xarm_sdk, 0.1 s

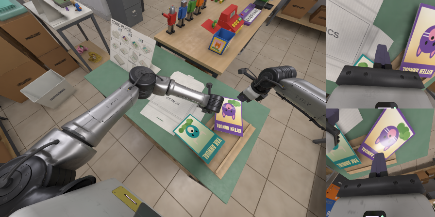R 666 -163 1051, 8 7 -99, 92 -38 5, 0. L 604 -21 937, 43 12 -89, 27 -96 0, 0. Base. Camera 213 32 1526, 37 22 -90, 52 -86 0
right.set_servo_cartesian([666.4, -163.4, 1051.2, 177.1, -5.2, 68.0])
right.set_gripper_position(0)
left.set_servo_cartesian([603.7, -21.5, 937.0, -180.0, -26.7, 15.9])
left.set_gripper_position(0)
base.move(0.0, 0.0, 0.0)

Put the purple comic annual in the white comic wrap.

right.set_servo_cartesian([674.7, -186.8, 1018.9, 177.1, -6.1, 58.8])
right.set_gripper_position(10)
left.set_servo_cartesian([617.5, -41.3, 929.3, -180.1, -26.8, 15.8])
